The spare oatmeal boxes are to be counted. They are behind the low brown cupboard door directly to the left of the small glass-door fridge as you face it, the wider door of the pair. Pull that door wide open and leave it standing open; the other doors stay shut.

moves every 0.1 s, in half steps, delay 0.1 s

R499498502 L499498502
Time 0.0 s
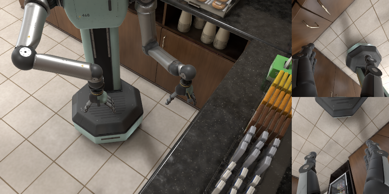C552 R455801458500600500599500516126t500425645i523574647m500574647r477574647e389699449 L563800473500600500401500484126t500576645i523426647m500426647r477426647e521769547

R499504502 L499504502
R499516502e500518500 L499516502e501518498
R499532502e500536500 L497532501e501536498
R499544502e500546500 L497544501e501544498
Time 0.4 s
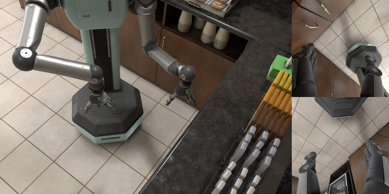C552 R455804458500600500599500516126t500425645i523574647m500574647r477574647e389701449 L563803474500600500401500484126t500576645i523426647m500426647r477426647e521770547

R498552499e502550501 L500550500e498542499
R499548502e502546501 L499548502e498542499
R499542502e500542500 L499540502e500542500
R499540502e500542500 L499538502e501542498
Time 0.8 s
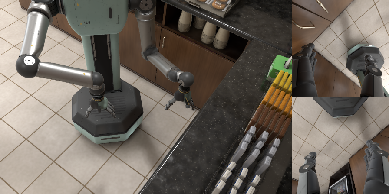C552 R455814458500600500599500516126t500425645i523574647m500574647r477574647e390711449 L563813473500600500401500484126t500576645i523426647m500426647r477426647e521780547

R499534502e498538499 L499532502e502540497
R499522502e498530499 L499522502e505538496
hold
hold
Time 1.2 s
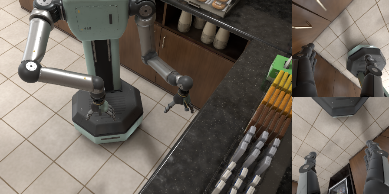C552 R455821458500600500599500516126t500425645i523574647m500574647r477574647e389719449 L563820474500600500401500484126t500576645i523426647m500426647r477426647e521788547

hold
hold
hold
hold
Le478502486
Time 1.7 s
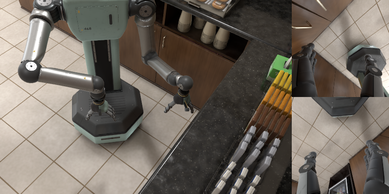C552 R455821458500600500599500516126t500425645i523574647m500574647r477574647e389719449 L564819474500600500401500484126t500576645i523426647m500426647r477426647e521789547

Le460502476
Le460500474
Le464500471
L499500502e465498470
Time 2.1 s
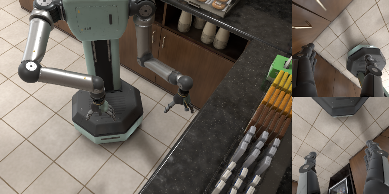C552 R455821458500600500599500516126t500425645i523574647m500574647r477574647e389719449 L563819473500600500401500484126t500576645i523426647m500426647r477426647e515789543

Le468496469
Le470494466
Le472492462
Le475492462
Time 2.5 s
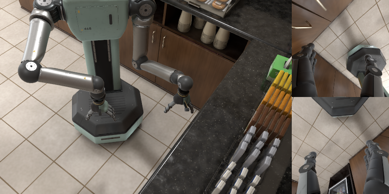C552 R455821458500600500599500516126t500425645i523574647m500574647r477574647e389719449 L564819473500600500401500484126t500576645i523426647m500426647r477426647e507788537

R491500503 L498502499498500499500t500497500i500503500m500503500r500503500e480494472
R471500512 L500512493491498496500t500494500i500506500m500506500r500506500e487500498
R447498523 L504524486484494492500t500491500i500509500m500509500r500509500e494504524
R425498530 L508532481476492489500t500490500i500510500m500510500r500510500
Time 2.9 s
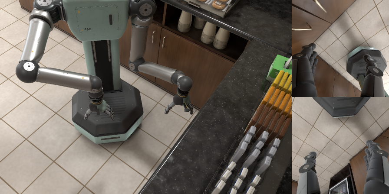C552 R451821459500600500599500516126t500425645i523574647m500574647r477574647e387719449 L564822472502600495401501483122t500571645i523431647m500431647r477431647e502787532

R410498534 L509536475471492486500t500490500i500510500m500510500r500510500
R404500537 L510536473468492484500t500492500i500510500m500510500r500510500
R400500539 L512534474465490484500t500494500i500511500m500511500r500511500
R403500539e408490531 L512530474465490484500t500494500i500511500m500511500r500511500
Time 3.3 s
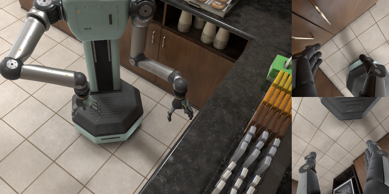C552 R432821466500600499599500516126t500425645i523574647m500574647r477574647e369719452 L566830466513596475403507476099t500560646i523444647m500444647r477444647e503789544

R400500539 L512528474465490484500t500493500i500511500m500511500r500511500
R401498538 L512526479464492486500t500492499i500511500m500511500r500511500
R401498538 L510524481464492486500t500492499i500511500m500511500r500511500
R400500539 L511522483465492484500t500491500i500512500m500512500r500512500
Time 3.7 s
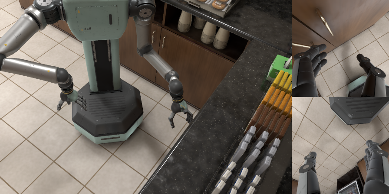C552 R410821474500600499599500516126t500425645i523574647m500574647r477574647e348717460 L569836460525585454406510467078t500553645i523457647m500457647r477457647e514789565

R400500539 L512518486465490484500t500490500i500511500m500511500r500511500e511488548
R401500538 L510514488465490484500t500490500i500505500m500505500r500505500
R401500538 L511514490466490482500t500490500i500504500m500504500r500504500
R403500539 L512512493466490482500t500490500
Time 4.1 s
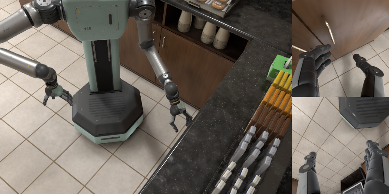C552 R388821483500600499599500516126t500425645i523574647m500574647r477574647e325715479 L571839456537568437410510458057t500543645i523468647m500468647r477468647e516787575

R405500538500500500500 L511510498467490485500t500497500
R409498536 L510506499467490485500t500490498i500507499m500507499r500507499
R420498531 L508506503467490485500t500498500i500501500m500501500r500501500
R436498525 L507506504465490484500t500496500
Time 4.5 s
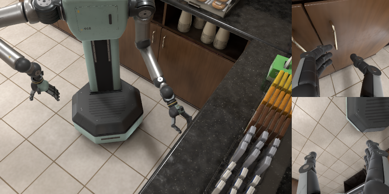C552 R368821490500600499599500516126t500425645i523574647m500574647r477574647e309710508 L574841455549546426414509449044t500534645i523472647m500472647r477472647e511787576

R460498517 L506504509467490485500
R480500508 L507502512468490484500
R496500502 L503502514468490484500
L502500516468492486500
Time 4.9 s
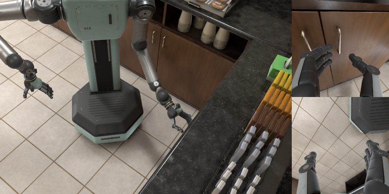C552 R360821493500600500599500516126t500425645i523574647m500574647r477574647e306706523 L575841457558521421419506442044t500532645i523471647m500471647r477471647e505787574

L501500517472492489500
L502500516478494490500
L501500510487496494500
L501500506492498497500
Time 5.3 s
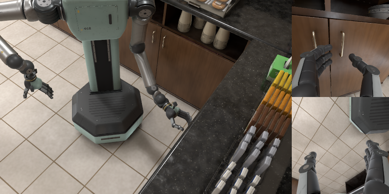C552 R360821493500600500599500516126t500425645i523574647m500574647r477574647e306707523 L575841460563502422422501437044t500532645i523471647m500471647r477471647e502788569

hold
hold
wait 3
R502496501 L502498504
hold
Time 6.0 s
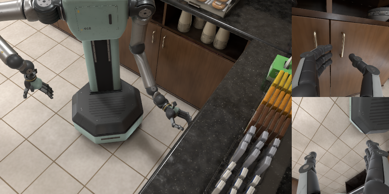C552 R360821493500600500599500516126t500425645i523574647m500574647r477574647e306707522 L575840461563500423423500437044t500532645i523471647m500471647r477471647e502788568

hold
R501498503
hold
L503500495t500497500i500503500m500503500r500503500
L507500483t500494500i500506500m500506500r500506500
L514500468t500491500
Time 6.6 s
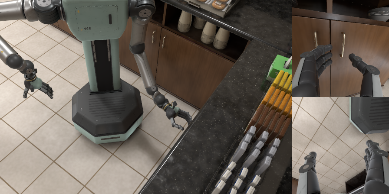C552 R360821493500600500599500516126t500425645i523574647m500574647r477574647e306706523 L575840460563500423423500437043t500531645i523471647m500471647r477471647e502788568

L521502457t500495500i500506500m500506500r500506500
L528500454t500495500i500506500m500506500r500506500
L531500456t500498499i500502499m500502499r500502499
L530498462t500489497i500505498m500505498r500505498
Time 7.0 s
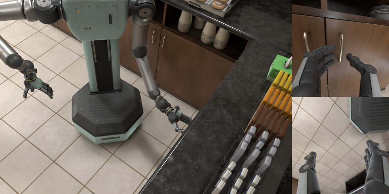C552 R360821493500600500599500516126t500425645i523574647m500574647r477574647e306706523 L579841452563499423423500437028t500524645i523478647m500478647r477478647e506790560

L523498472t500498500i500501500m500501500r500501500
L517498482t500496499i500502500m500502500r500502500
Lt500502501i500499501m500499501r500499501
L503500499t500498500i500501500m500501500r500501500
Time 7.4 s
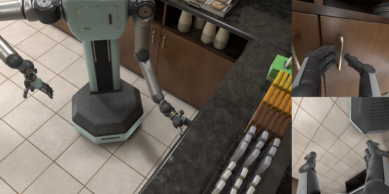C552 R360821493500600500599500516126t500425645i523574647m500574647r477574647e306706523 L585841445563499423423500437021t500519644i523481646m500481646r477481646e510790553

Lt500501501i500500501m500500501r500500501
Lt500501501
Lt500500501i500502500m500502500r500502500
L503500499t500496501i500506500m500506500r500506500
L505500496t500495500
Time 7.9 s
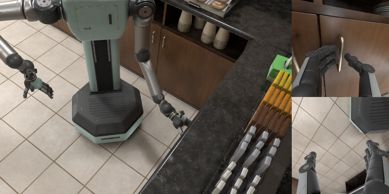C552 R360821493500600500599500516126t500425645i523574647m500574647r477574647e306706523 L585841445563500423423500437020t500520645i523482647m500482647r477482647e510790553

L505498496t500495500i500506500m500506500r500506500
L502498497t500494500i500505500m500505500r500505500
Lt500497499i500502499m500502499r500502499
L499500502t500489496i500506498m500506498r500506498
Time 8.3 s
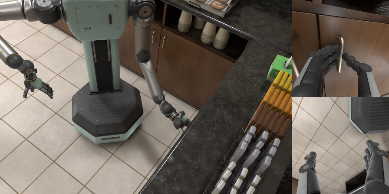C552 R360821493500600500599500516126t500425645i523574647m500574647r477574647e306706523 L586841444563500423423500437007t500514645i523489647m500489647r477489647e511790552

L493500507t500498500i500501500m500501500r500501500
L484500513500502500500t500495498i500503499m500503499r500503499
L473500518t500503502i500499501m500499501r500499501
L462500525500504500500e486498536
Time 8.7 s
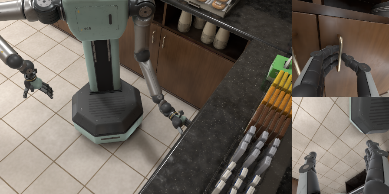C552 R360821493500600500599500516126t500425645i523574647m500574647r477574647e306706523 L583841445563500422422500437000t500509644i523491646m500491646r477491646e510790553

L449500531500506500500
L436500535500506500500
L424500539500508500500
L414500539500508500500i500501499
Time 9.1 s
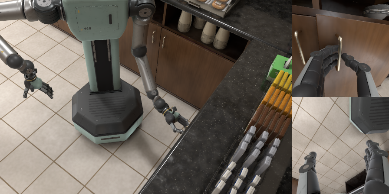C552 R360821493500600500599500516126t500425645i523574647m500574647r477574647e306706523 L571841452560500420420500440004t500511645i523490647m500490647r477490647e505789562

L411500537498508499500
L409500533498510499500
L405500531500510500500
L405500528500510500500
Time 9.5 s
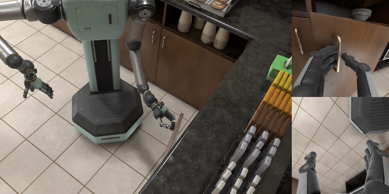C552 R360821493500600500599500516126t500425645i523574647m500574647r477574647e306706523 L552841459554500416416500446004t500512645i523490646m500490647r477490647e496787573

L404500523498510499500e484486535
L409500519498508499500e496490528
L418500516500508500500e500492522
L429500510499508502500e497494515
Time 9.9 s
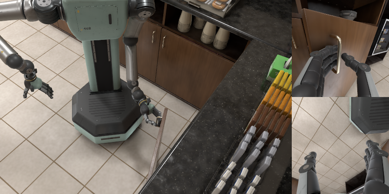C552 R360821493500600500599500516126t500425645i523574647m500574647r477574647e306706523 L531841464549500413413500451004t500512645i523490646m500490647r477490647e491783581

L442500508e499496509
L453500505498504499500e499500504
R502498501 L466500504e499498502
L479500503500502500500e496498502
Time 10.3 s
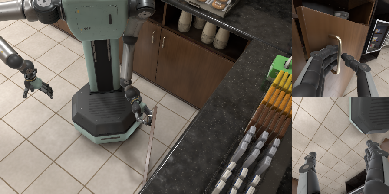C552 R360821493500600500599500516126t500425645i523574647m500574647r477574647e306707523 L520841465545500411411500455003t500512645i523491646m500490647r477490647e491783583

L490500501
hold
hold
L501498503i500499501m500499500r500499500
L498498506t500504500i500496501m500496500r500496500
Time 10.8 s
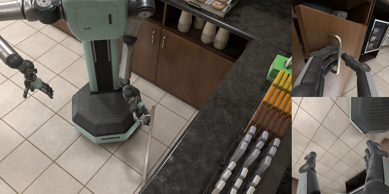C552 R360821493500600500599500516126t500425645i523574647m500574647r477574647e306707523 L516841466545500411411500455003t500512645i523490646m500490647r477490647e490782583

L496500507t500507500i500493500m500492500r500492500
L495500508t500510500i500490500m500490500r500490500e507498504
L490498522500502500500t500512500i500489500m500489500r500489500e515496517
L485494538500504500500t500512500i500488500m500488500r500488500e512488532
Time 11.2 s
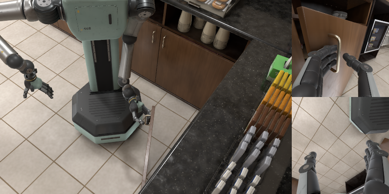C552 R360821493500600500599500516126t500425645i523574647m500574647r477574647e306707523 L515841467545500411411500455015t500517645i523484647m500484647r477484647e490782584

L479490558500506500500t500512500i500488500m500488500r500488500
L481482569500510500500t500512500i500488500m500488500r500488500
L502468566502520501500t500513500i500488500m500488500r500488500
L529452550502528501500t500513500i500488500m500488500r500488500
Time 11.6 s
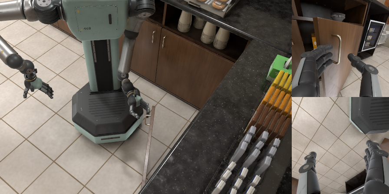C552 R360821493500600500599500516126t500425645i523574647m500574647r477574647e306706522 L512839476541501409409500459040t500529645i523472647m500472647r477472647e493778594

L550444530504534501500t500513500i500488500m500488500r500488500
L558442514504534501500t500513500i500488500m500489500r500489500
L552450505502530501500t500512499i500488499m500489499r500489499
L542460501502524501500t500512499i500489499m500489499r500489499
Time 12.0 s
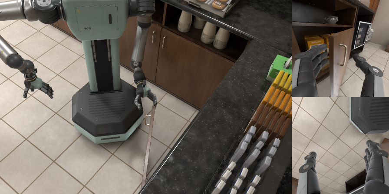C552 R361821493500600499599500516126t500425645i523574647m500574647r477574647e306706522 L520828485519504402402500481072t500545646i523456647m500456647r477456647e516768610

L523478501t500511500i500490500m500489500r500489500
L509492501500504500500t500508500m500493500
hold
hold
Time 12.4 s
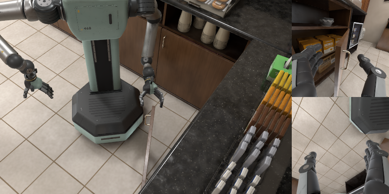C552 R360821493500600500599500516126t500425645i523574647m500574647r477574647e306706523 L525822486508505400400500492097t500557645i523443647m500443647r477443647e527764612

hold
Le509500497
Le533500490
L500500500e551500481
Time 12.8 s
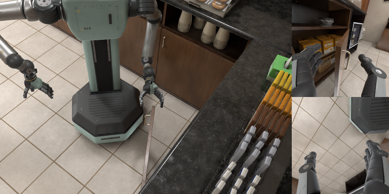C552 R360821493500600499599500516126t500425645i523574647m500574647r477574647e306706523 L525822486508505400400500492099t500559645i523442647m500442647r477442647e528763612

Le557500475
Le556500470
L501500498e555500467
Le553502463
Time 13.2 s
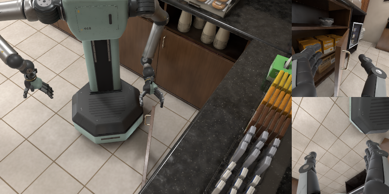C552 R360821493500600499599500516126t500425645i523574647m500574647r477574647e306707523 L525822486507505400400500493099t500559645i523442647m500442647r477442647e540763607

Le550502461
L500498500e545502458
L502498489e535504461
L505500470500502500500e521510468
